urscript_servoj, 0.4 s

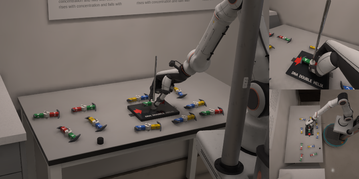R joints -11 26 120 93 28 -98, 594 253 54, -12 40 -91, 95 31 1, 11, tips 22 43 176, 22 87 177, 9 64 89, -15 62 79, -31 60 72. Torso joints 492. Camera -1015 623 794, 91 -16 -38, -16 -99 3
servoj([-0.1982, 0.4616, 2.0930, 1.6310, 0.4889, -1.7169])
rq_move(235)
set_thumb([0.022, 0.043, 0.176])
set_index([0.022, 0.087, 0.177])
set_middle([0.009, 0.064, 0.089])
set_ring([-0.015, 0.062, 0.079])
set_little([-0.031, 0.060, 0.072])
set_torso([0.492])

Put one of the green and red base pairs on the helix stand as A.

servoj([-0.1992, 0.4535, 2.0965, 1.6279, 0.4839, -1.7100])
rq_move(229)
set_thumb([0.023, 0.041, 0.176])
set_index([0.023, 0.090, 0.178])
set_ring([-0.014, 0.061, 0.079])
